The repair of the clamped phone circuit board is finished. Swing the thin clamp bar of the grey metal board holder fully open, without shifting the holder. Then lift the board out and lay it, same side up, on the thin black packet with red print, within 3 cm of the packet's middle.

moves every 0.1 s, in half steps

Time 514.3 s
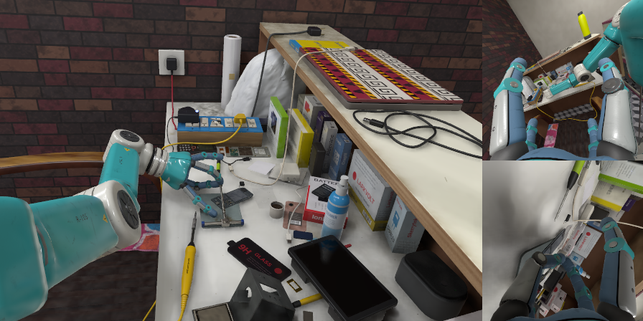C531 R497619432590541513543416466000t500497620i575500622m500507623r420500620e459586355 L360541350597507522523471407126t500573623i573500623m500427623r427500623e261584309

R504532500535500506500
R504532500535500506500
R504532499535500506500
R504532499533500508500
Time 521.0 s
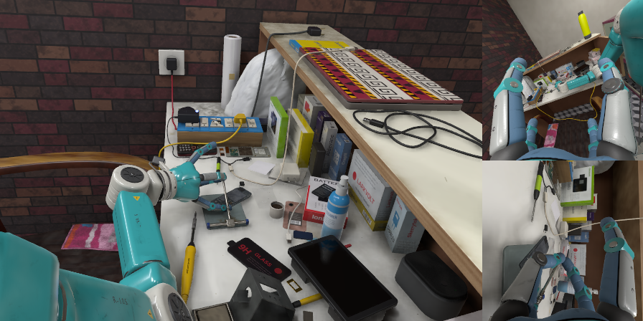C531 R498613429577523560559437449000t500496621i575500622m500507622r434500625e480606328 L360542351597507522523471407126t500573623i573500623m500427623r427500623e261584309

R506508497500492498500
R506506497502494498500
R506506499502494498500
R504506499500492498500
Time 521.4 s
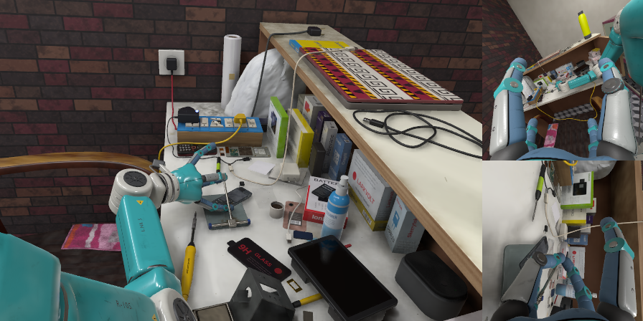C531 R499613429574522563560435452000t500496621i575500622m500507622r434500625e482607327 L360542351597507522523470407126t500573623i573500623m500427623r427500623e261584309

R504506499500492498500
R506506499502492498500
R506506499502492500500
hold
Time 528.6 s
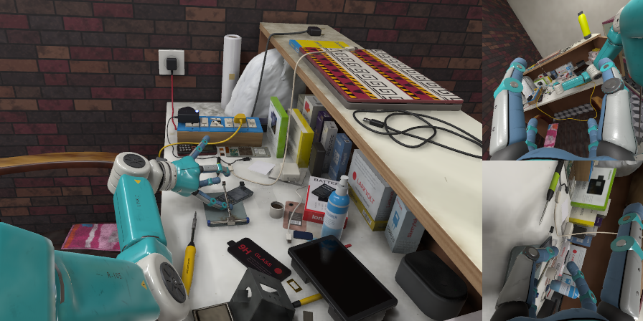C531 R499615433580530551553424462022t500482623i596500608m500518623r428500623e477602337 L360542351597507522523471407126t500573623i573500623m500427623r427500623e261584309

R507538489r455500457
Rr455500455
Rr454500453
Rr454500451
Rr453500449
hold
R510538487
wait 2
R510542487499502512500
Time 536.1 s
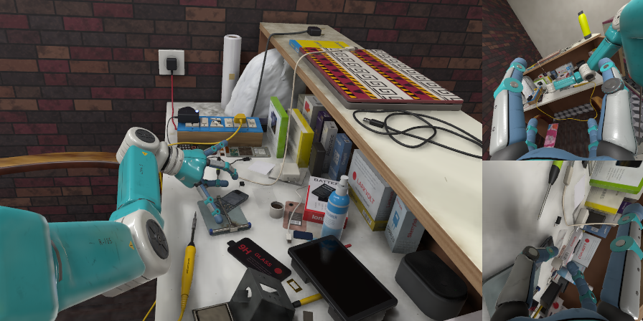C531 R503617433586545525552423463022t500482623i596500609m500518623r395500599e469593349 L360542351597507522523471407126t500573623i573500623m500427623r427500623e261584309

Rr486500474
Rr487500475
Rr487500477
Rr488500479
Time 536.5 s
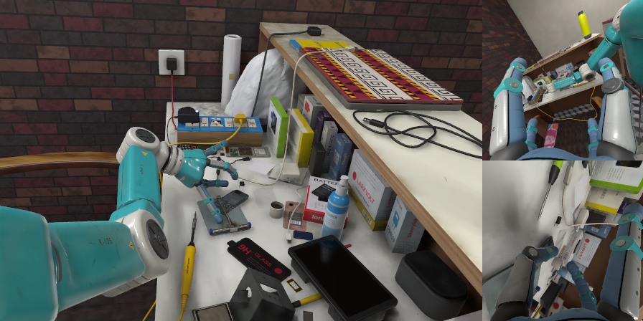C531 R503617433585546525552423463022t500482623i596500609m500518623r395500599e469593349 L360542351597507522523471407126t500573623i573500623m500427623r427500623e261584309

Rr488500480
Rr489500482
Rr490500484
Rr490500485
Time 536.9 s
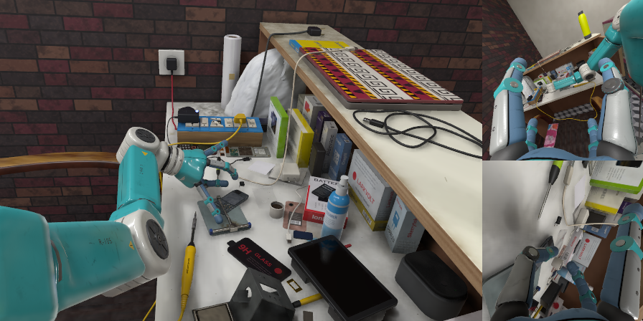C531 R503617433585546525552423463022t500482623i596500609m500518623r395500599e469593349 L360542351597507522523471407126t500573623i573500623m500427623r427500623e261584309

Rr491500487
Rr492500488
Rr493500490
Rr493500491
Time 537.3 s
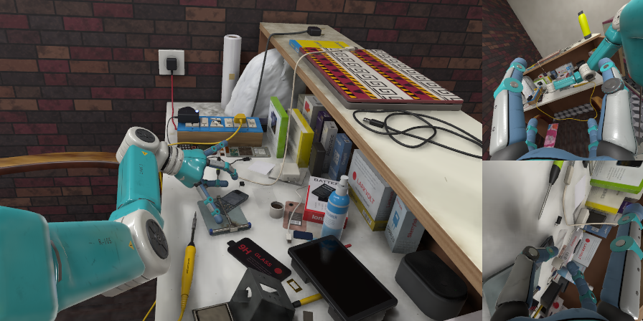C531 R503617433585546524552423463022t500482623i596500609m500518623r396500600e469592349 L360542351597507522523471407126t500573623i573500623m500427623r427500623e261584309

Rr494500492
Rr495500494
Rr496500495
Rr497500496
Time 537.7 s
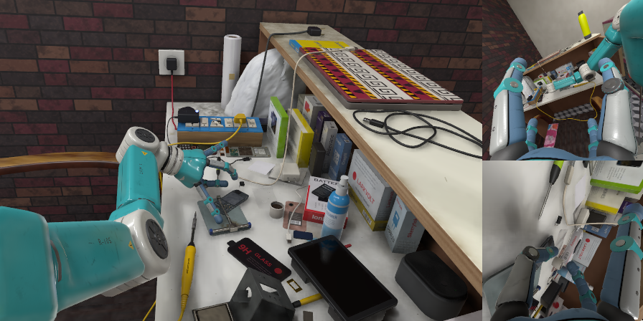C531 R503617433585546524552423463022t500482623i596500609m500518623r396500600e469592349 L360542351597507522523471407126t500573623i573500623m500427623r427500623e261584309

Rr498500498
Rr499500499
Rr501500500
Rr501500501
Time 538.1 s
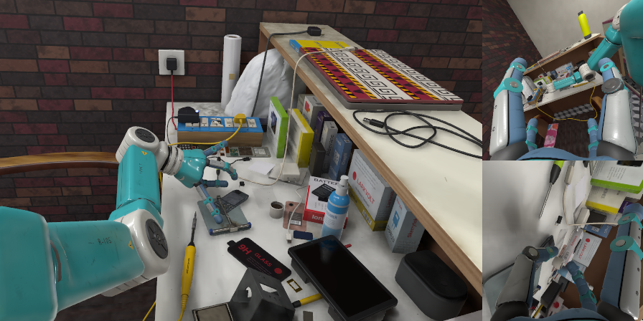C531 R503617433585546524552423463022t500482623i596500609m500518623r396500600e469592349 L360542351597507522523471407126t500573623i573500623m500427623r427500623e261584309

Rr502500502
Rr502500503
Rr503500504
Rr504500504
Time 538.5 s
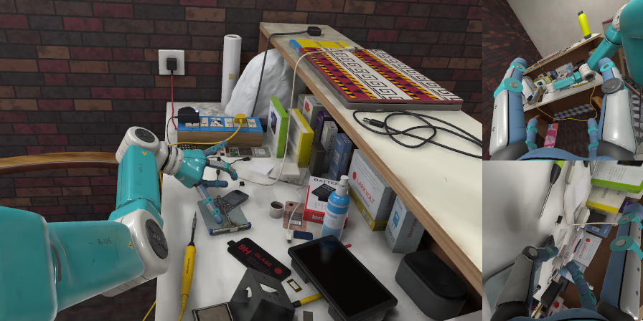C531 R503617433585546524552423463022t500482623i596500609m500518623r397500601e469592349 L360542351597507522523471407126t500573623i573500623m500427623r427500623e261584309

hold
Rr506500506
Rr507500507
Rr508500507
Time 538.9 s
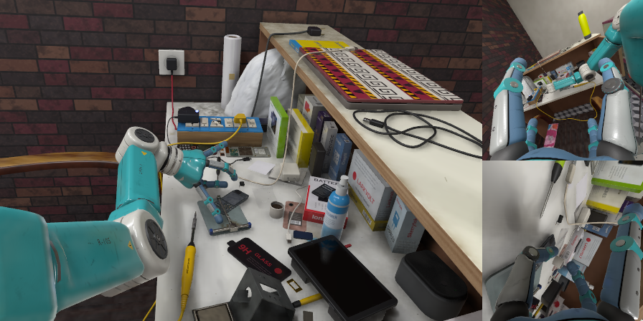C531 R503617432585546523552423463022t500482623i596500609m500518623r398500603e469593349 L360542351597507522523471407126t500573623i573500623m500427623r427500623e261584309

Rr508500507
Rr509500507
Rr509500507
Rr509500507
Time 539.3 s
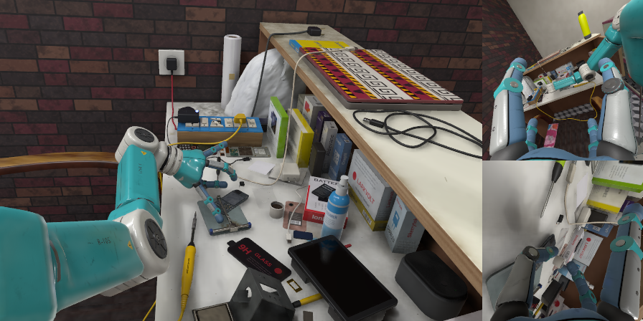C531 R502617432585547523552423463022t500482623i596500609m500518623r401500605e469592349 L360542351597507522523471407126t500573623i573500623m500427623r427500623e261584309

Rr508500506
Rr507500505
Rr507500505
Rr506500504
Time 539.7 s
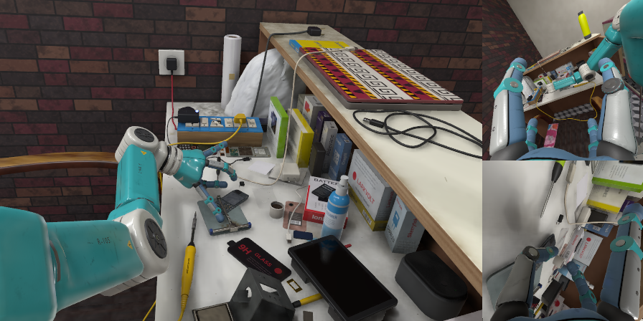C531 R502617432586547523552423463022t500482623i596500609m500518623r403500607e469592349 L360542351597507522523471407126t500573623i573500623m500427623r427500623e261584309

Rt500502500m500498500r505500503
R506500503508498499500t500502499m500497499r502500502
R503484504506498499500t500510495i498500501m500485493r503500503
R503468504t500520488i496500503m500473482r503500503
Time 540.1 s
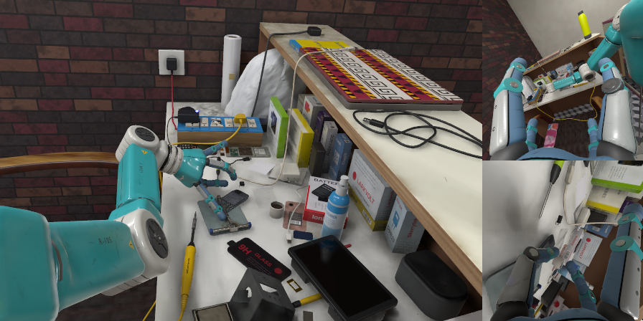C531 R503616433585547523552423463015t500485622i596500609m500514622r406500611e469592349 L360542352597507522523470407126t500573623i573500623m500427623r427500623e261584309

R500458502502498496500t500526481i495500504m500466471r504500503
R496452503t500492505i500500501m500510506r502500502
R489442507t500490505i503500498m500512507r496500497
R483434506t500490505i504500497m500513508
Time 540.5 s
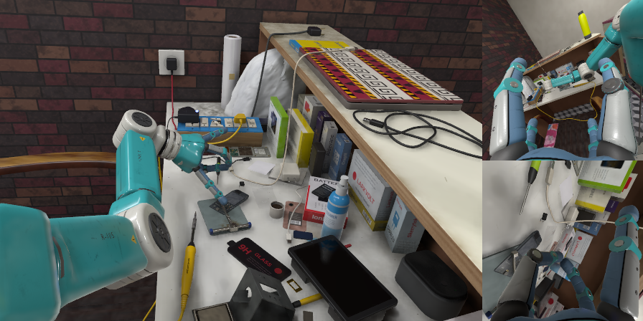C531 R501606434586545525551423463005t500489621i594500610m500508619r408500612e470590350 L360542352597507522523470407126t500573623i573500623m500427623r427500623e261584309

R481434504t500496502m500507504
R478440511506492497500t500500501
R475448523515480494500t500502500m500500501
R474454529519474492500
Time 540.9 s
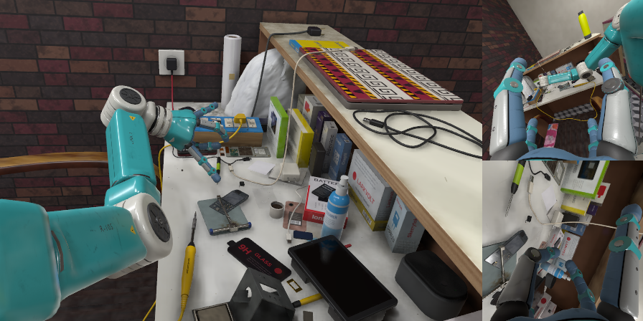C531 R497594438585542533552423463015t500486623i595500609m500515623r406500610e470588352 L360542352597507522523470407126t500573623i573500623m500427623r427500623e261584309

R474456531521472493500t500501500
R474456531521470493500r498500498
R474456531519470492500
R474456529519472492500
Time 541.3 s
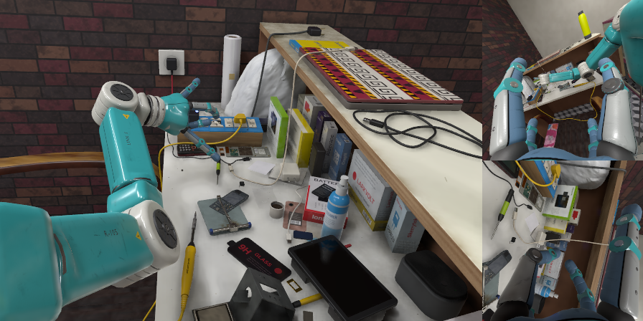C531 R491584445577530556556426463014t500487623i595500609m500514623r406500610e472590350 L360542352597507522523470407126t500573623i573500623m500427623r427500623e261584309

R474456529521472493500r497500497e521498495
R474456531521472493500
R476456531521472493500
R474456531519470492500
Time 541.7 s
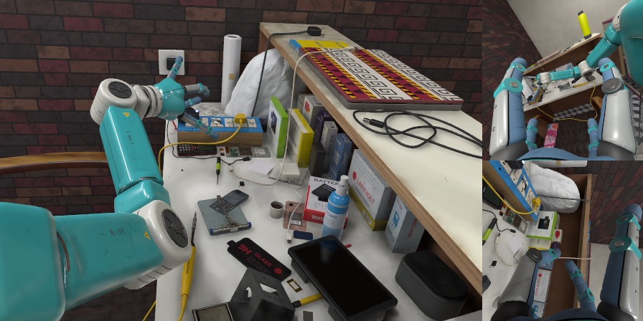C531 R485574453565516575560429463014t500487623i595500609m500514623r406500610e476589349 L360542352597507522523470407126t500573623i573500623m500427623r427500623e261584309

R476456531519470492500
R476456531521472493500
R474456531521472493500
R474454531521470493500
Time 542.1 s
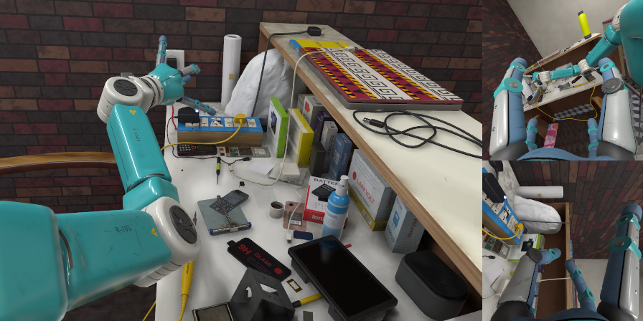C531 R479565460547500588563431466014t500487623i595500609m500514623r406500610e479587349 L360542352597507522523470407126t500573623i573500623m500427623r427500623e261584309

R476456531519470492500
R476456531519472492500
R476456531521472493500e509478511
R481470522515480494500
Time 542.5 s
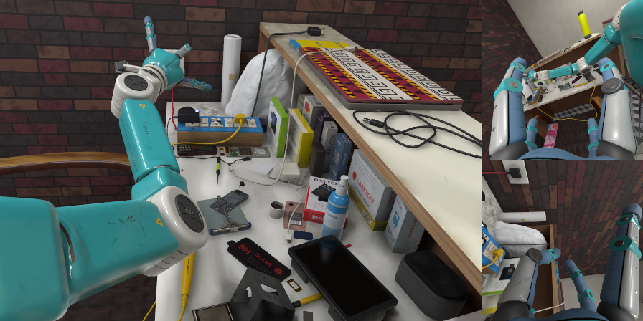C531 R472555468527484595567432469014t500487623i595500609m500514623r406500610e481583351 L360542352597507522523470407126t500573623i573500623m500427623r427500623e261584309

R493484507
R498496500500498500500
hold
hold
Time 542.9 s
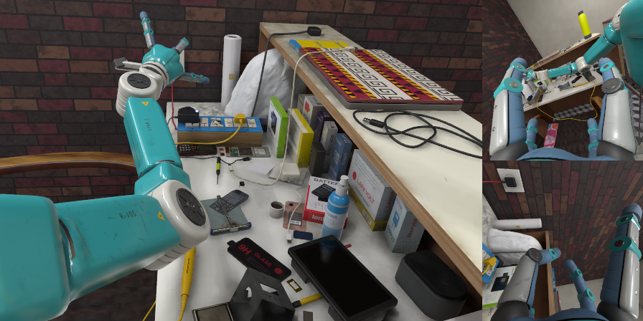C531 R471554469523481595567432471014t500487623i595500609m500514623r406500610e482582352 L360542352597507522523470407126t500573623i573500623m500427623r427500623e261584308

hold
R498498498498498500500
R494502499496496498500
R490506503494494497500
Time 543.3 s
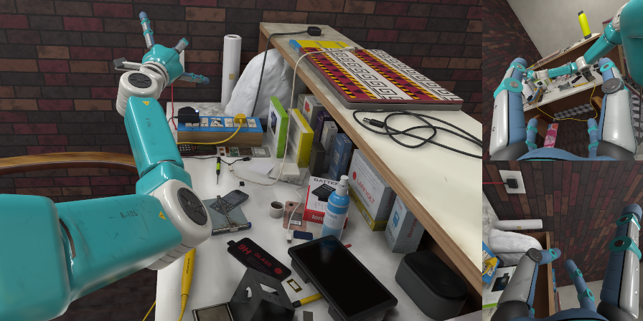C531 R471554469522483596567431472014t500487623i595500609m500514623r406500610e482582352 L360542352597507522523470407126t500573623i573500623m500427623r427500623e261584308

R483510504494492497500e496504500
R479510503492488497500e496506500
R475512505490484497500e498504500
R469510504491482495500e500500500
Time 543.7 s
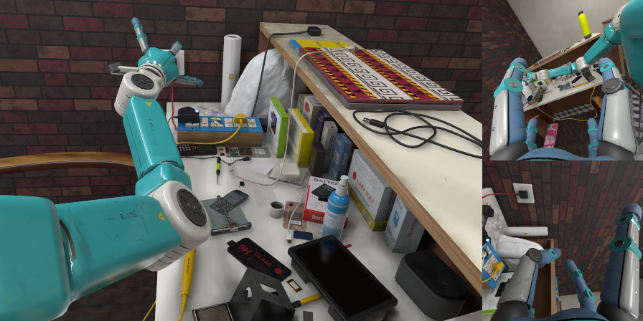C531 R466557470513488598567428482014t500487623i595500609m500514623r406500610e482583352 L360542352597507522523470407126t500573623i573500623m500427623r427500623e261584309

R463512504491480493500e500500500
R460510501493478493500e500500500
R458508499495476493500e500500500
R454502496497474494500e500500500
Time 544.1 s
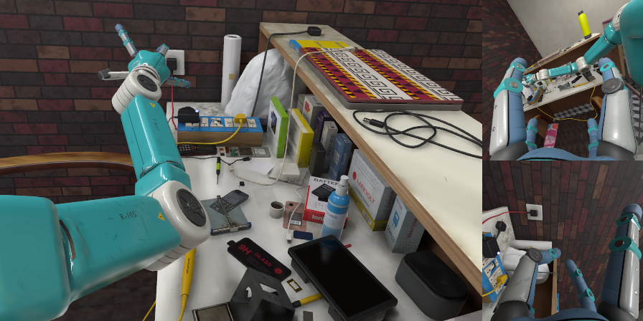C531 R457560471496493600565424497014t500487623i595500609m500514623r406500610e482583352 L360542352597507522523471407126t500573623i573500623m500427623r427500623e261584309

R452496494501472494500e500500500
R451490490504472497500e500500500
R455484488508474497500e502498500
R457476487512476498500e502498500
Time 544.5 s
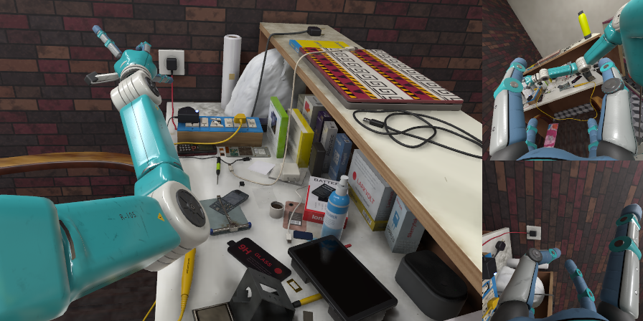C531 R446559469476490597562422508014t500487623i595500609m500514623r406500610e482583352 L360542352597507522523470407126t500573623i573500623m500427623r427500623e261584309

R464470483516478500500e502500500
R470464482520480502500e500500500
R480458483522486505500
R490454483523492507500
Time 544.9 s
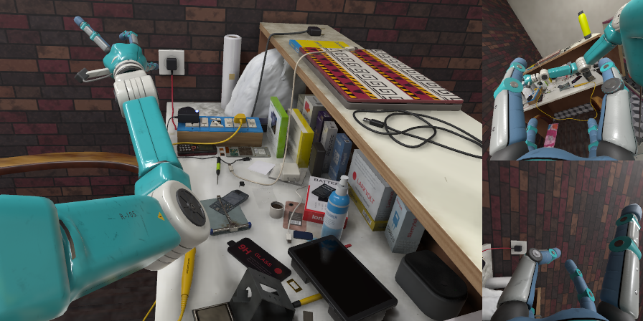C531 R439551466463477590562422505014t500487623i595500609m500514623r406500610e482582352 L360542352597507522523471407126t500573623i573500623m500427623r427500623e261584309

R500454484523496509500
R510456487523502511500e498502500
R519460490521508511500e498502500
R531460494521516513500e498502500
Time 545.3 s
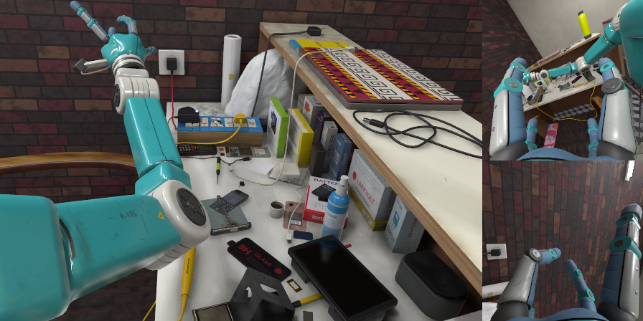C531 R441542463466460585568427492014t500487623i595500609m500514623r406500610e482582352 L360542352597507522523470407126t500573623i573500623m500427623r427500623e261584309

R539468497514520514500e500500500
R542478499510522513500e500500500
R546486502506524513500e500500500
R548494504501526512500e500502500
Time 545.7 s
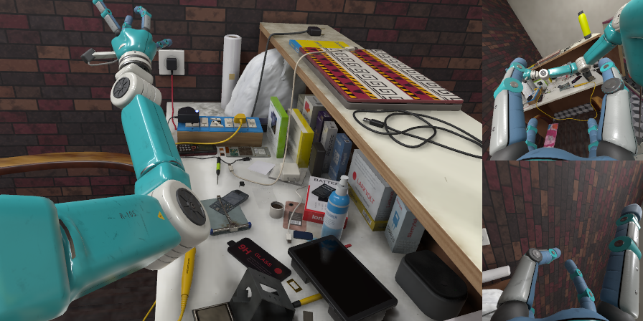C531 R451537464484450585572435475014t500487623i595500609m500514623r406500610e482582352 L360542352597507522523470407126t500573623i573500623m500427623r427500623e261584309

R548502506495526509500e500500500
R545510508491524509500e498500500
R543516507487524508500e498500500
R539522509485522506500
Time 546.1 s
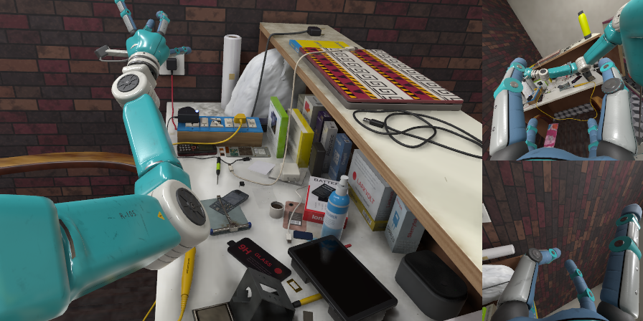C531 R461540466504456590571438466014t500487623i595500609m500514623r406500610e482582352 L360542352597507522523471407126t500573623i573500623m500427623r427500623e261584308

R533526508483520506500
R530528506481516504500
R524526505481514504500
R522526505484512502500e496502500
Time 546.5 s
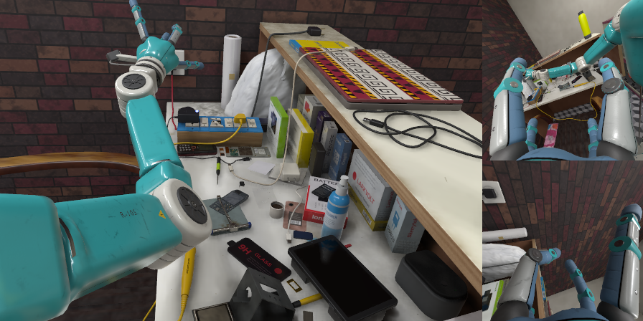C531 R468547468517468593568436466014t500487623i595500609m500514623r406500610e482582352 L360542352597507522523470407126t500573623i573500623m500427623r427500623e261584308

R516524504484510502500e494506499
R512522501486506502500e498504500
R508514501488504501500e502500500
R506510499492504499500
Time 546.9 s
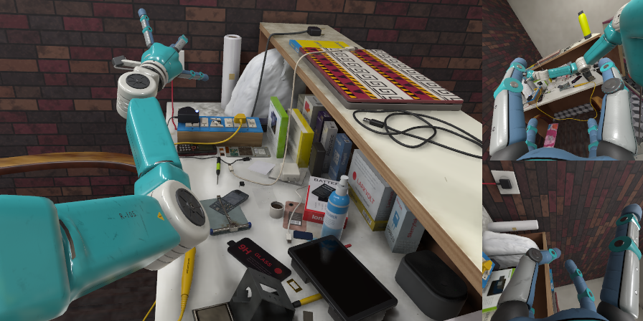C531 R471552469522479595567433469014t500487623i595500609m500514623r406500610e482582352 L360542352597507522523470407126t500573623i573500623m500427623r427500623e261584309

R504506499494502499500
hold
hold
hold
hold
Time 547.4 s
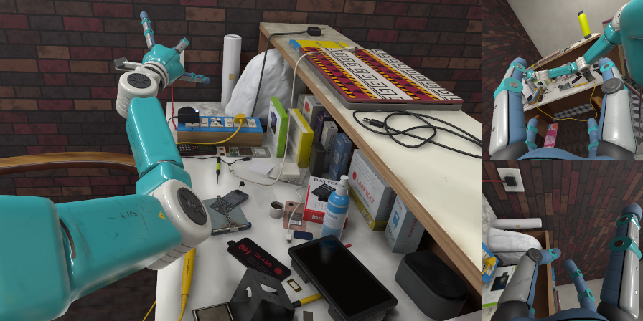C531 R471554469523481596567432471014t500487623i595500609m500514623r406500610e482582352 L360542352597507522523470407126t500573623i573500623m500427623r427500623e261584309

R508514485487504506500
R518532472472508511500
R520540466466510512500
R516534470468508512500e501514488
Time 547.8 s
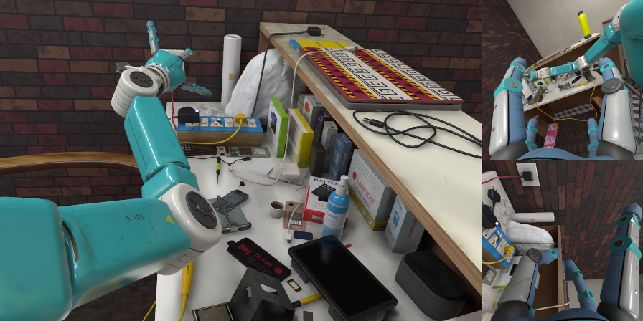C531 R474560464528499596570432479014t500487623i595500609m500514623r406500610e486582350 L360542352597507522523470407126t500573623i573500623m500427623r427500623e261584309

R511528473470506510500e443550489
R513526475473506509500e402566492
R517534474473508507500e398552495
R520538472471508508500e419528500
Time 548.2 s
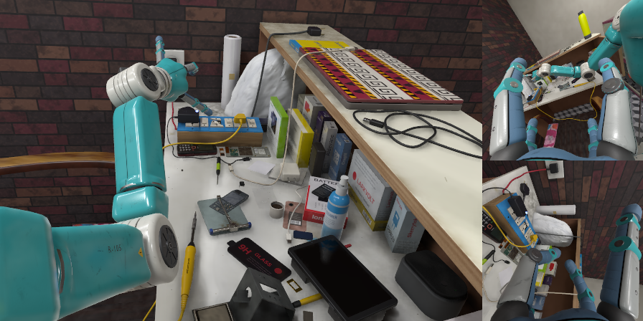C531 R477568459532521593574433490014t500487623i595500609m500514623r406500610e470593348 L360542352597507522523470407126t500573623i573500623m500427623r427500623e261584309

R520538470469508510500e443510503
R518538468467508510500e463500506
R518538470467510510500e477496507
R520536470466510512500e483492510
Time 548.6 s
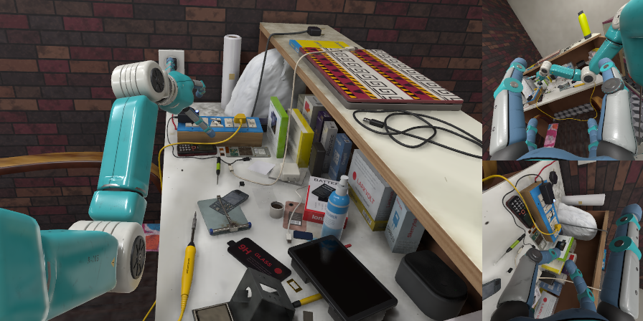C531 R482578452534545582579438501014t500487623i595500609m500514623r406500610e461594349 L360542352597507522523470407126t500573623i573500623m500427623r427500623e261584308

R520536470466510512500e480490512
R520538470468508512500e476488513
R520538470469508510500e474486513
R520538470467508510500e478482515
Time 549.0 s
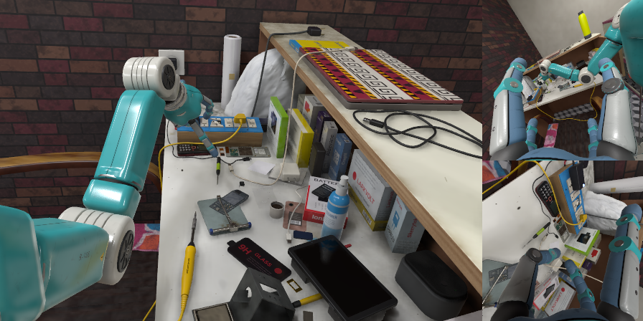C531 R486588446534567566584447511014t500487623i595500609m500514623r406500610e456592351 L360542352597507522523470407126t500573623i573500623m500427623r427500623e261584309

R520538470466508512500e482478518
R520538470466510512500e486476516
R520538470467510510500e490474517
R520538470467508510500e494474517
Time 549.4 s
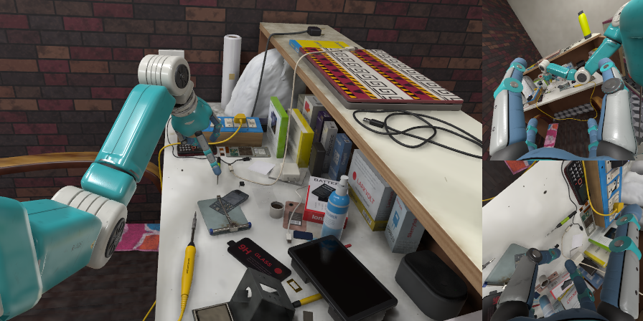C531 R490597439531584545589458517014t500487623i595500609m500514623r406500610e453587355 L360542352597507522523471407126t500573623i573500623m500427623r427500623e261584309

R520540470466508512500e498472518
R522540470466508512500e504470519
R522538470469508510500e508470519
R520538470469510510500e514468518
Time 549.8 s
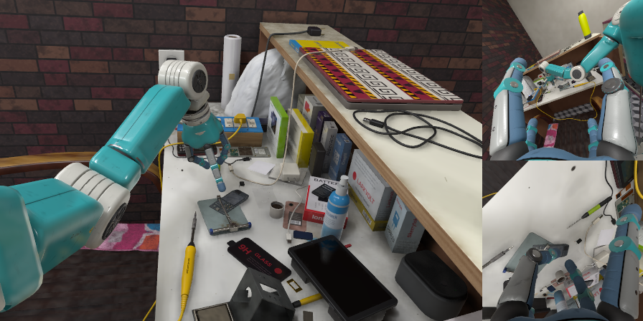C531 R494607433525595520593471522014t500487623i595500609m500514623r406500610e453580359 L360542352597507522523470407126t500573623i573500623m500427623r427500623e261584309

R517536474473508509500e516472516
R510530483485504504500e507488507
R505526493496500501500e498502500
R503524494
